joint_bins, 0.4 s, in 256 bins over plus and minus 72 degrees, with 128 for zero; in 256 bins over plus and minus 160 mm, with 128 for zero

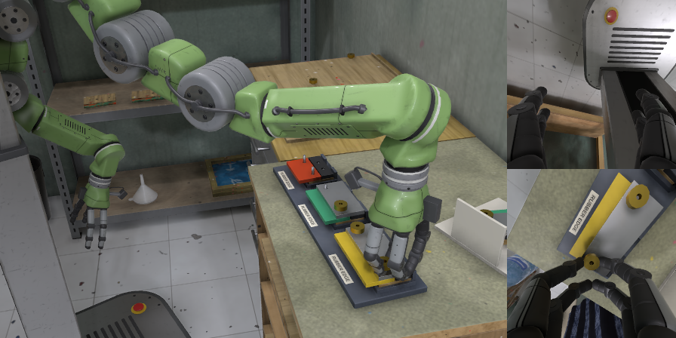R joints 65 40 20 43 134 128 52, 325 -721 924, 0 0 -100, 95 30 0, 17, tips 18 -16 146, 18 17 146, -18 7 143, -18 -6 142. L joints -6 -22 -9 79 157 87 -111, 59 189 552, -42 0 -91, 0 -100 0, 126, tips 18 74 147, 18 -74 147, -18 -74 147, -18 74 147. Torso joints 742. Base. Camera -165 -1153 1465, 44 74 -50, 85 -53 -5

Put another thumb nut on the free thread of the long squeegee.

130 126 123 140 123 136 205 6 128 128 128 128 128 128 128 128 128 128 128 128 128 128 128 128 128 128 128 255 128 128 128 128 128 128 128 128 128 128 128 128 128 128 128 128
